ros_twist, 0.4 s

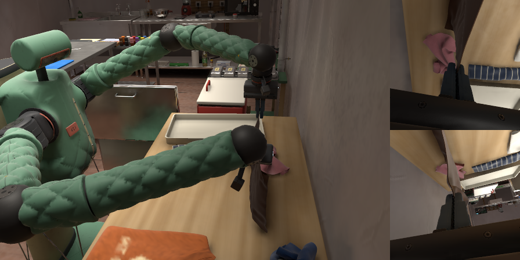R 867 -406 267, 13 76 -63, -99 16 0, 2. L 913 -124 272, 2 8 -100, -99 16 0, 2. Base. Camera 799 -1164 746, -10 88 -46, 99 9 -4

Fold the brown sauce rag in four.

right_twist: {linear: {x: -0.107, y: 0.017, z: -0.062}, angular: {x: -0.12, y: 0.01, z: 0.00}}
right_gripper: {position: 0.000}
left_twist: {linear: {x: -0.109, y: 0.018, z: -0.064}, angular: {x: 0.00, y: 0.00, z: 0.00}}
left_gripper: {position: 0.004}
cmd_vel: {linear: {x: 0.000, y: 0.000}, angular: {z: 0.000}}
